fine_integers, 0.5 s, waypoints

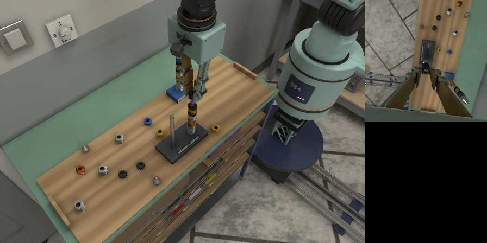R 722 -121 244, -1 0 -100, 0 -100 0, 28. Camera 1145 269 858, -42 -43 -80, -72 69 0
72157,-12107,24372,31381,-69,-85,2821

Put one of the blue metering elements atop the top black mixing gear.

72088,-12120,22331,31402,501,-18,2067
